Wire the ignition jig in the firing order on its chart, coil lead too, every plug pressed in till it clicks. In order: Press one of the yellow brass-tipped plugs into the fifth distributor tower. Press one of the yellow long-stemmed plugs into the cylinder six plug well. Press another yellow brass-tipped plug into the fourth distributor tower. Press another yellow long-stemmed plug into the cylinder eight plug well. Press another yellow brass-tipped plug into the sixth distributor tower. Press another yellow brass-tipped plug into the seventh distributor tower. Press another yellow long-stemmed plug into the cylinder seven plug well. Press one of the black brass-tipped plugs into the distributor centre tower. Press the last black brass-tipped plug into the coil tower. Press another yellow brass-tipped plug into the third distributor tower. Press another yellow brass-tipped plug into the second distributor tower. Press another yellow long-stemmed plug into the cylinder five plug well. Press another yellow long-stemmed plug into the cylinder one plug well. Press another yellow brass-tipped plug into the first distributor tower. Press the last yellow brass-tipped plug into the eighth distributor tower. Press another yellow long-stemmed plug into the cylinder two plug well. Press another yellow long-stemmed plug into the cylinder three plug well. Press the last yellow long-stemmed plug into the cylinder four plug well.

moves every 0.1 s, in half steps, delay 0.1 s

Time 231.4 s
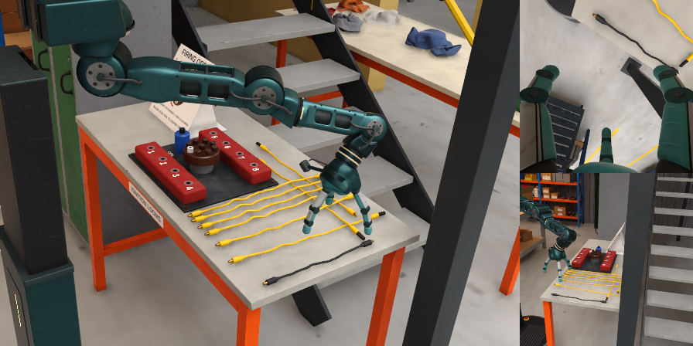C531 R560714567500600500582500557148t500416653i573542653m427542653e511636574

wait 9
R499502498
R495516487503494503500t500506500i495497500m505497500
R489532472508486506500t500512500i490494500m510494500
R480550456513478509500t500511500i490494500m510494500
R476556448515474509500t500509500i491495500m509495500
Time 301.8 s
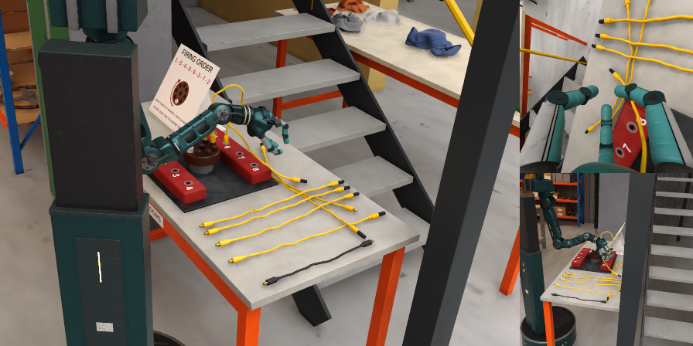C531 R529737704561576522428565475029t500477653i520512652m480511652e428725652

R500542500e500544500
R500542500e500544500
R500536500e502544501
R500522500e503534503
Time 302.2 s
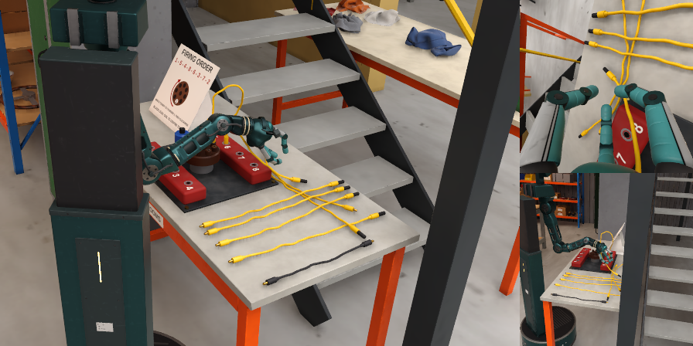C531 R529746704561576522428565475029t500477653i520512652m480511652e428734652

hold
hold
hold
hold
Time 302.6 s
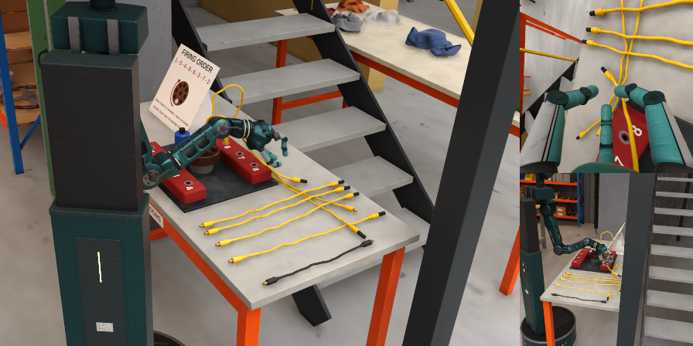C531 R529747704561576522428565475029t500477653i520512652m480511652e429738653

hold
R507514502
R516526506
R520532507
R520530507
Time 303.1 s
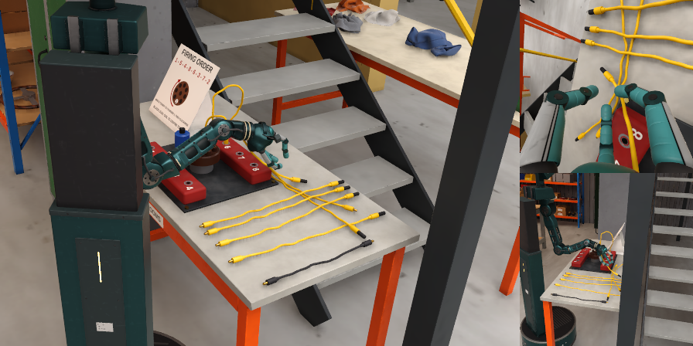C531 R530750704561576522428565475029t500477653i520512652m480511652e430738653

R512520505
R505508503
hold
hold
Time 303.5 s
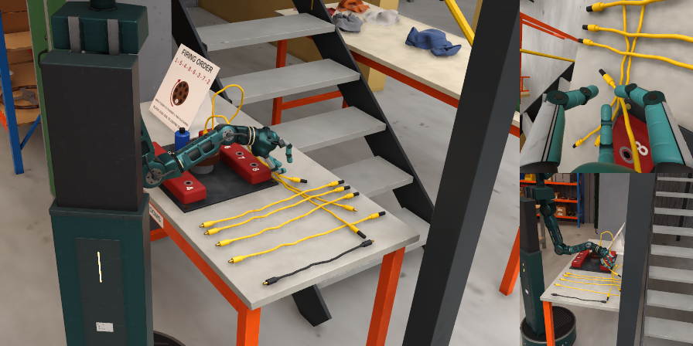C531 R533754705561576522428565475029t500477653i520512652m480511652e431737654

R509510502
R518520504
R527530507501498498500
R530536511503496495500
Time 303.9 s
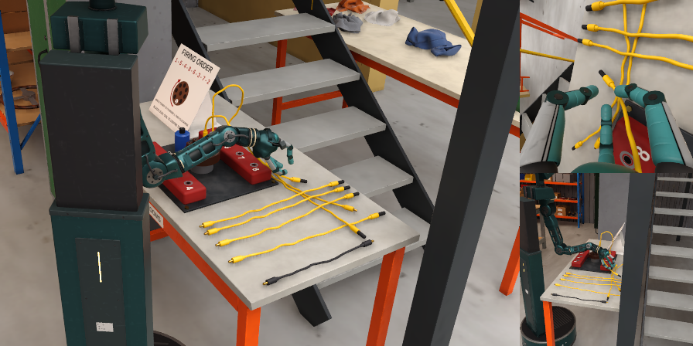C531 R535756706561576522428565475029t500477653i520512652m480511652e432737654

R530538511
R527534509501498498500
R522530505501498498500
R513526503
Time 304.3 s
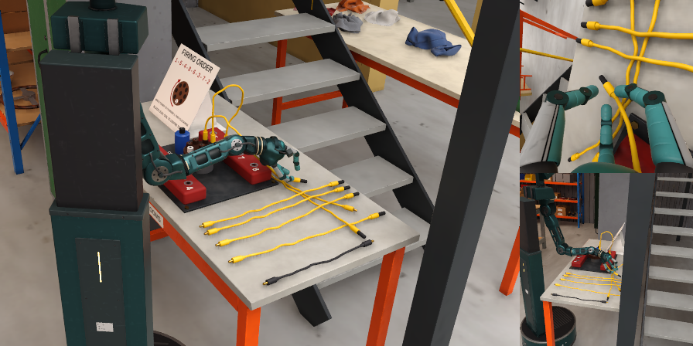C531 R541763708563574524430567474029t500477653i520512652m480511652e436736656

R507522502
R503520503
R502516501
R500512500
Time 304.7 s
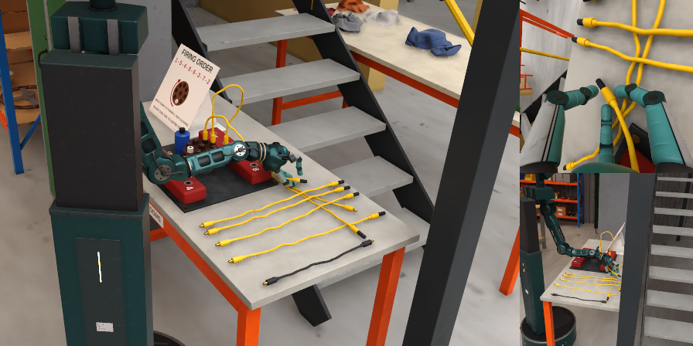C531 R543768709563574525431568474029t500477653i520512652m480511652e438735656

R499510498
R497508497
Rm499500500
Rt500503500i499499501m502499500
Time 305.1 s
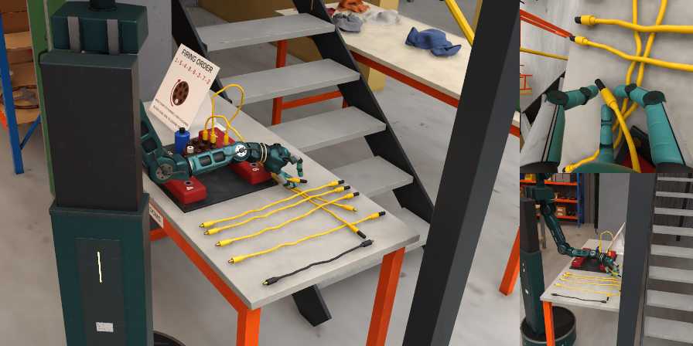C531 R544769709563574525430567475029t500477653i520512652m480511652e438735657

Rt500505500i494496501m504498500
Rt500505500i492495500
Rt500505500i495497500m504498500
Rt500505500i496498500m504497500
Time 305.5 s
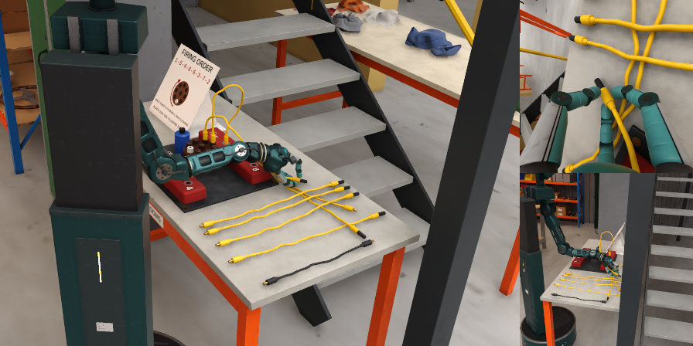C531 R543769709563574524430567475019t500482653i514508653m484510652e438735657

Rt500501500m504498500
Rt500505497i492495495m507496496
Rt500511494i484491490m514492491
Rt500515492i481489487m517490488
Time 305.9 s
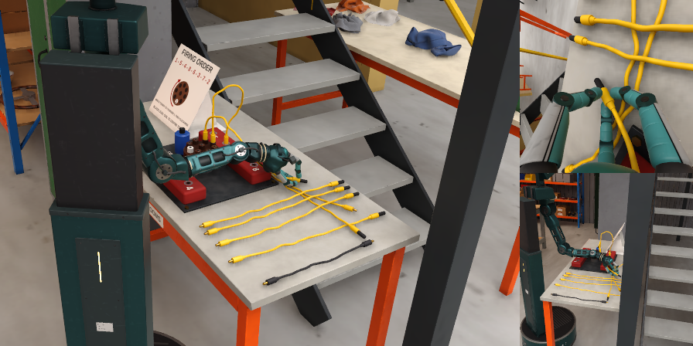C531 R543769709563574524430567475014t500484652i513507652m487508652e438735657

Rt500515492i480488487m518490488
Rt500515492
hold
hold
R497496497501504502500t500521488i472484479m526485481
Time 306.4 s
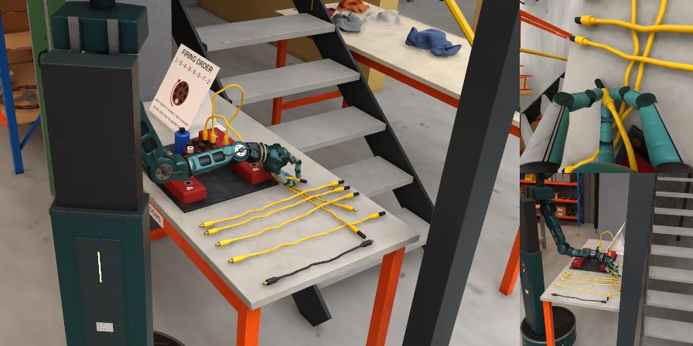C531 R544769709563574524431567475012t500486651i512507652m487507651e438735657

R498488499500510508500t500523486i470482476m528484478
R495474505500514516500t500523485i469482475
R493464512500514523500t500518490i475485482m522487484
R488458518501514527500t500517491i476486483m521487486
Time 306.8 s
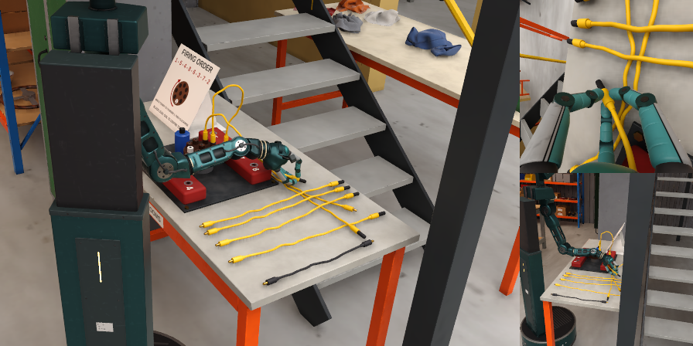C531 R543767709560578520425563480010t500487651i512507652m488507651e439734658

R486458518501514527500t500515492i478487485m520488487
R484456519499514529500
R482458517500512533500t500516491
R483458515501512535500t500517490i476486483m521487486
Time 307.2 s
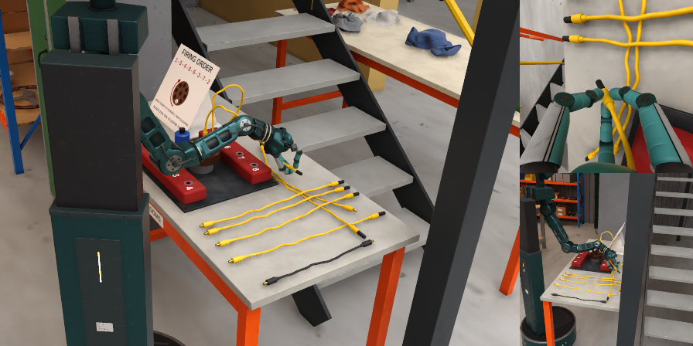C531 R540759712546588516413547488011t500486651i512507652m488507651e445730664

R483462513499510535500t500516491i477486484m520488487
R482464511499510535500t500518489i475485481m523487484
R480468509499510537500t500517490i476486482m522487485
R479470508499512537500t500518489i475485481m523487484
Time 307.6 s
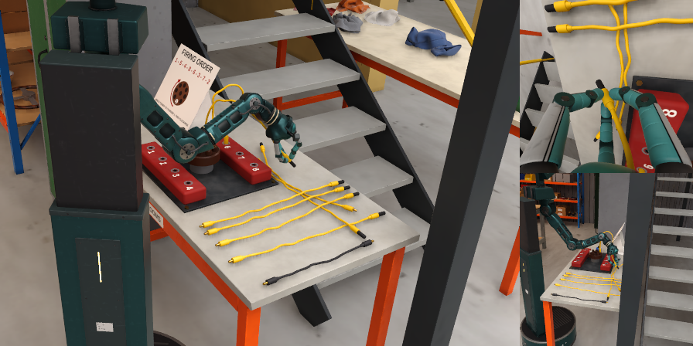C531 R536751715524596513403525495011t500486651i512507652m488507651e454723671

R479472506499510537500t500521487i472483478m526485481
R474474505499510535500t500520488i473484479m524486482
R469476502499510535500i472483478m526485481
R461480500499510537500t500515491i478486484m520488487
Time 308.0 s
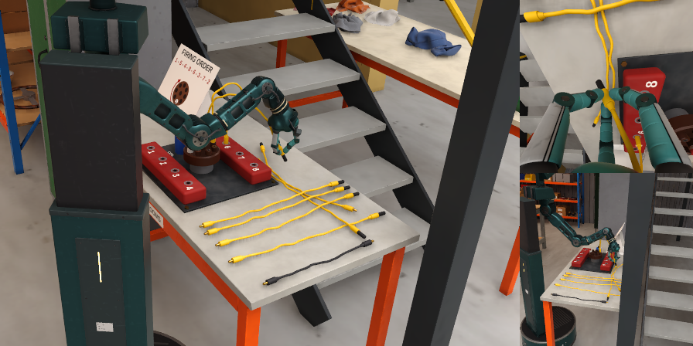C531 R530746716499599512400499502011t500487651i512507651m488507651e463714676

R454486498498508538500t500517491i476486483m521488486
R445496494497508536500t500519489i473484480m524486483
R442504490497508536500t500522487i471482477m527484480
R446510489498508532500t500521487i472483478m526485481
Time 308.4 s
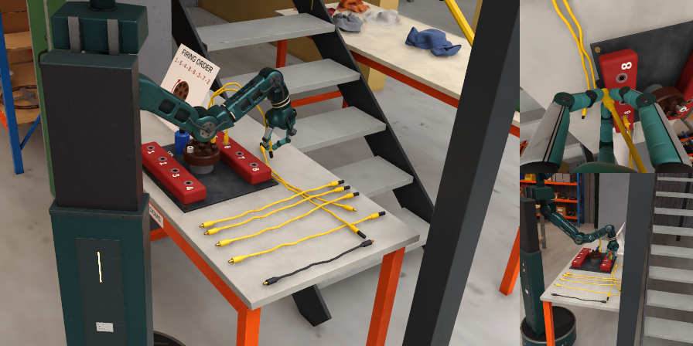C531 R520743716475596512404473509011t500487651i512507652m488507651e467709678

R459510492497506528500t500518489i475485481m523487484
R473508493499506521500t500515491i478486484m520488487
R486504495500504515500m520488487
R495504497500502508500m520488487
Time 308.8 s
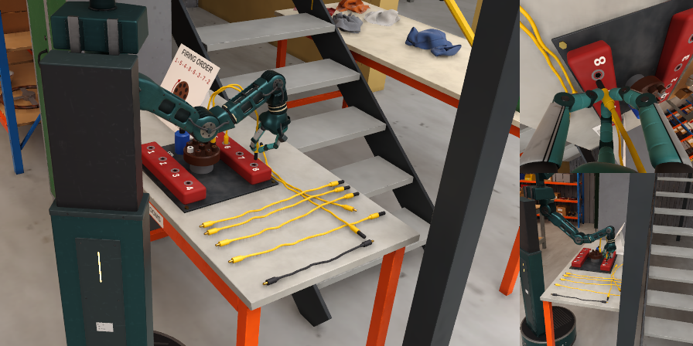C531 R511744714457589512412455514011t500487651i512507652m488507651e468709677

hold
hold
hold
R496506501496500493500
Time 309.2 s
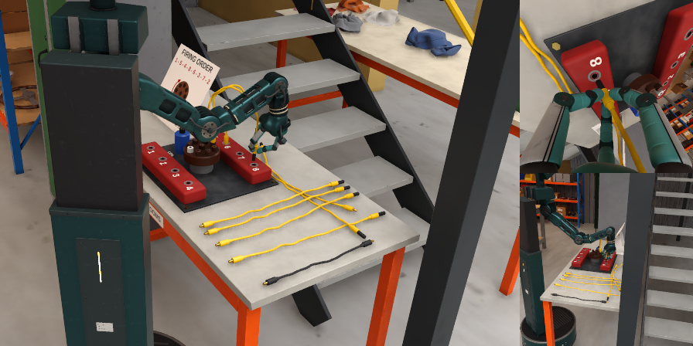C531 R510745714453588513414452515011t500486651i512507652m488507651e469708677

R494514500493498487500
R492518500493498489500
R496514501496498493500
R500514500
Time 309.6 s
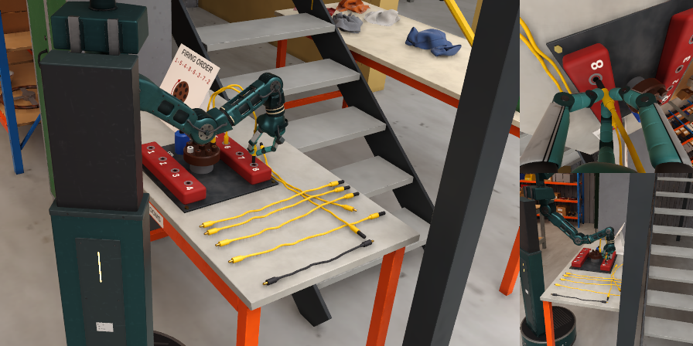C531 R509747714459591509411458516011t500486651i512507652m488507651e466711677

R500512500
R500510500
R500508500
Rt500518490i475484481m522487485
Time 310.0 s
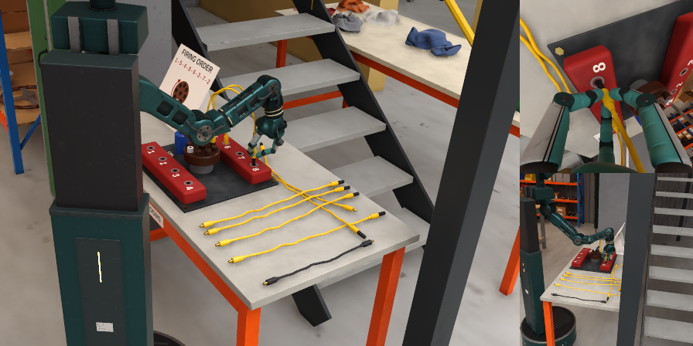C531 R509749714460591508410459516011t500486651i512507652m488507651e465712677

Rt500521488i472483478m525485482
Rt500516492i478486484m519488488
Ri478486484
R498502499i477486484
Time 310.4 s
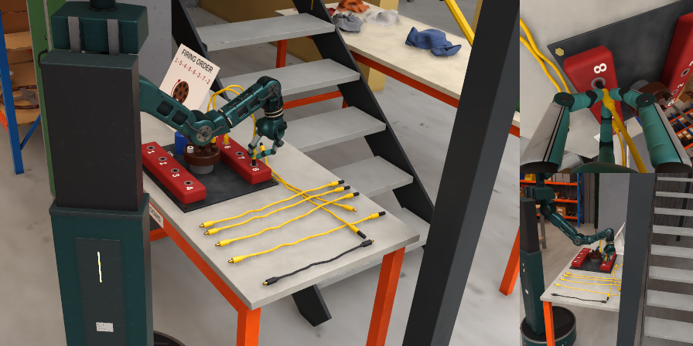C531 R509750714460591508410459516011t500487651i512507652m488507651e465712677

R498504501t500516491i477486484
R498508501t500517490i476485482m521487486
R498512501t500520488i473483479m524486483
R498514499t500517490i476485482m521487486
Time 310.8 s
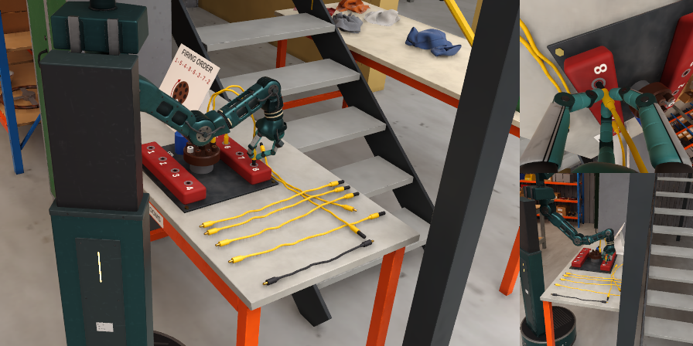C531 R509751714460591508410459515011t500486651i512507652m488507651e464712677

R498516499t500519489i473483479m524486483
R498520499t500521487i470482476m527484480
R498524501t500522486i469481474m528484478
R498524501i469481474
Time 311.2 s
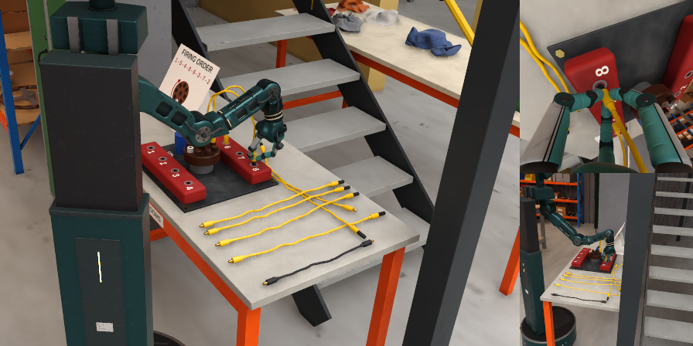C531 R509753714461591509410460515010t500487651i512507651m488507651e464713677

R496524499i469481474m528484479
R496526499i469481474
R496528499
R496530499t500522486i469482475m529483478
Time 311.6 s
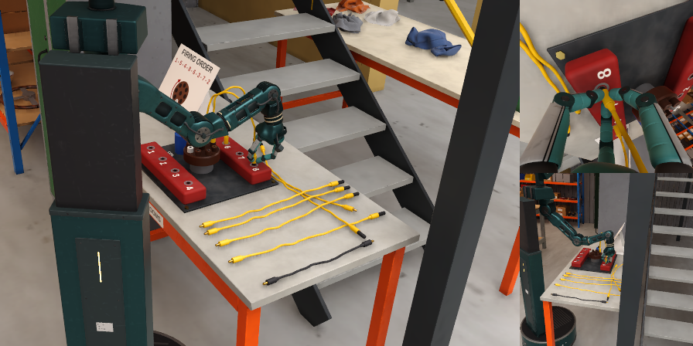C531 R510755714461592509410460515010t500487650i511507651m488507650e464713676

R496526499
R496520499
R496518499
hold
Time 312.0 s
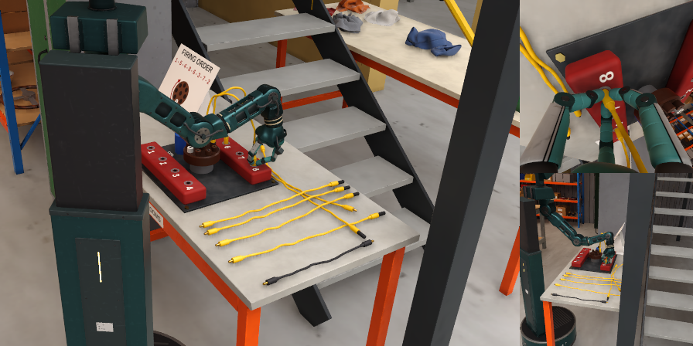C531 R510757714461591509410460515010t500488650i512507651m488507650e464713676

hold
R496512499t500512494i483490490m516491491
R496506499t500499500i499500500m501500500
R496502499i501500500m499500500
R496500499t500499500i501501500
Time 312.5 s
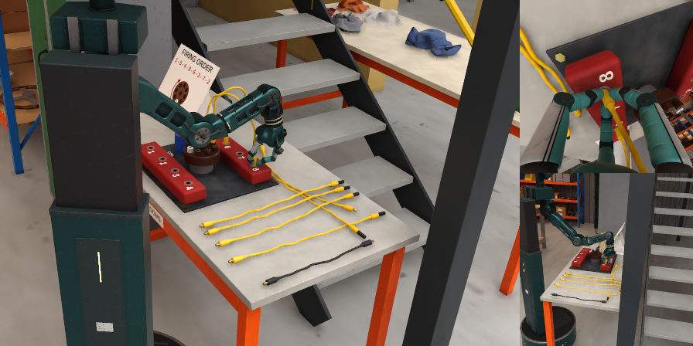C531 R510757714460591509410459515013t500486651i513507652m487508651e464713676

Rt500499500i501501500m499501500
R498498499t500498500i502501500m498501500
R505488497t500498499
R515474496t500498499
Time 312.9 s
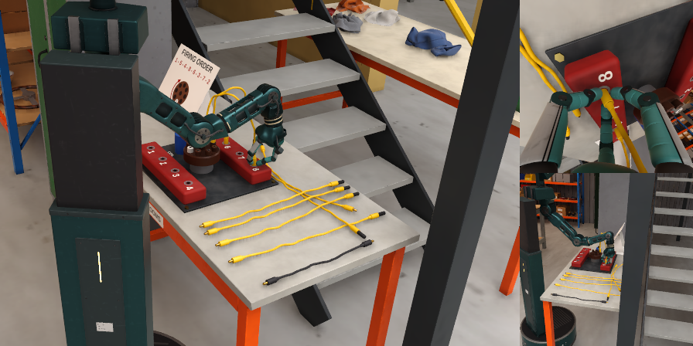C531 R509756714460591508410459515017t500483651i514508652m485509651e464714676

R528460495t500500499
R533450493
R533450493t500499501i502501500
R530458494t500496502i504502500m497501501
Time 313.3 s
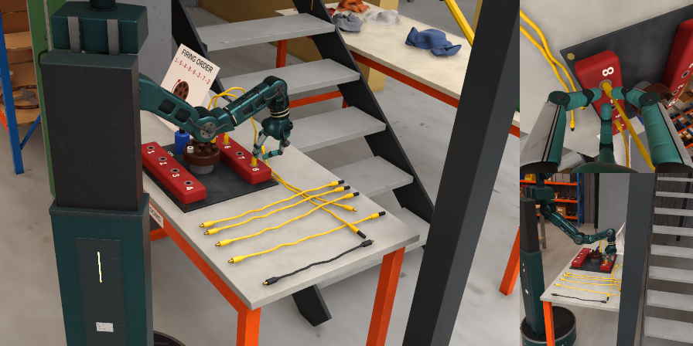C531 R515748713460591508410459516019t500483650i515509652m484509651e468709677

R522468496t500495502i504502500m497502501
R516478498
R508488498i502501501m498501501
Rt500499501
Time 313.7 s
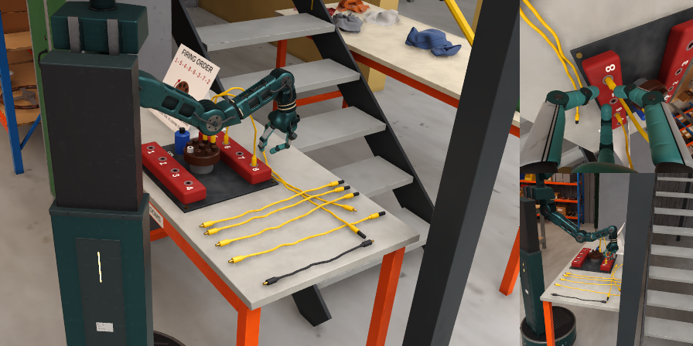C531 R519742712460591508410459515027t500478652i519511652m481511652e472703678

hold
Rt500499500
hold
R500492500e500494500
R500480500e500480500
R500464500e500464500
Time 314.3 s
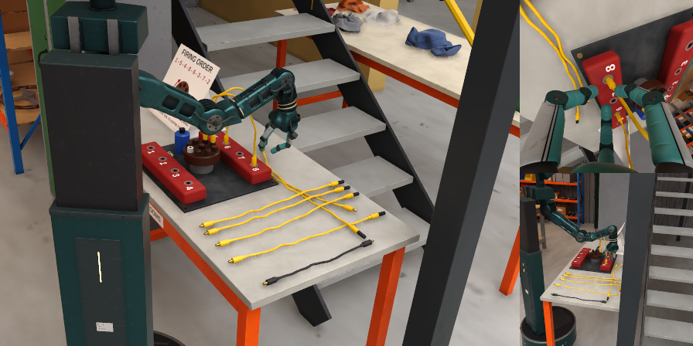C531 R519741712460591508410459516029t500477652i520512653m480511653e473703678

R500452500e501454502
R498444501e502452501
R498448501e501454502
R500454500e500456500
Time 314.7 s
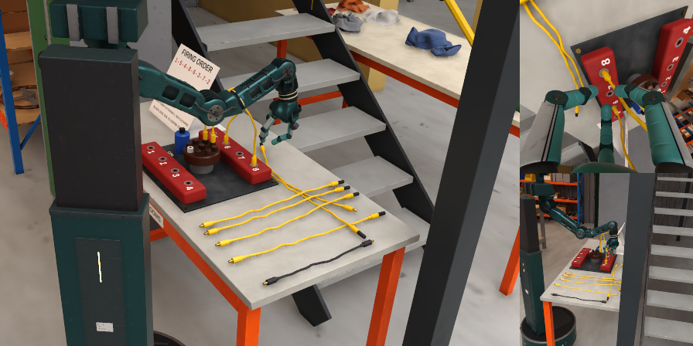C531 R519732712460591508410459516029t500477652i520512653m480511653e473694678

R500458500e500456500
R500456500e500456500
R500458500e500456500
R500458500e500456500
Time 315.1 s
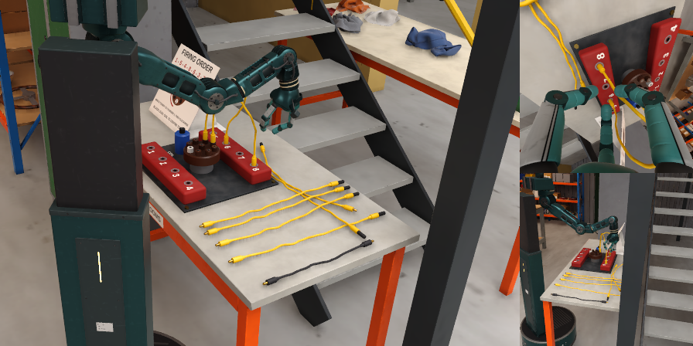C531 R519722712460591508410459516029t500477652i520512653m480511653e473685678

R500456500e500456500
R500460500e500458500
R500470500e498462499
R500486500e498476499
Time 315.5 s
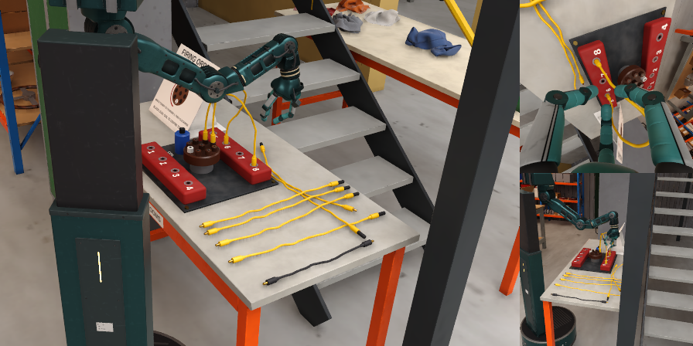C531 R519714712460591508410459516029t500477652i520512653m480511653e473676678

hold
hold
R500498500
hold
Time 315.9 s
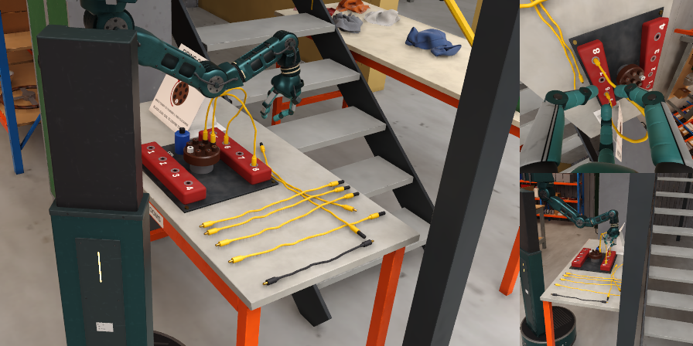C531 R519712712460591508410459516029t500477652i520512653m480511653e473673678

hold
R492508486496502501500
R485522465490502503500
R475540443486504502500
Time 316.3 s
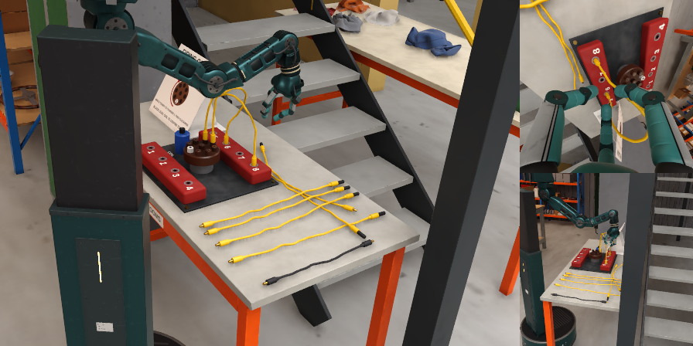C531 R519712711460591508410459516029t500477652i520512653m480511653e472674677

R468550426482504503500
R461554415480504503500
R461554413478504504500
R459554414478504504500
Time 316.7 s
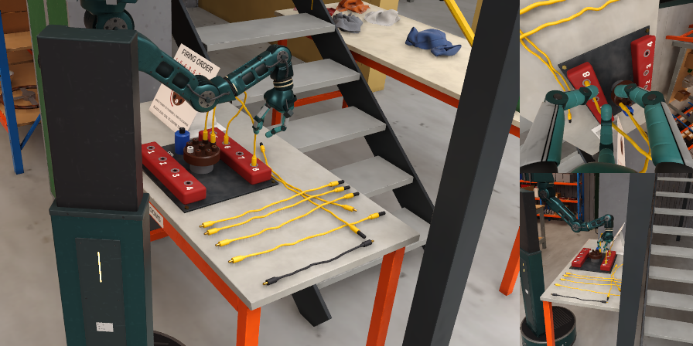C531 R513722697459591498411460524029t500477652i520512653m480511653e466684671

R459552416480504503500
R457552416480504503500
R457552414480504503500
R455550415478504504500
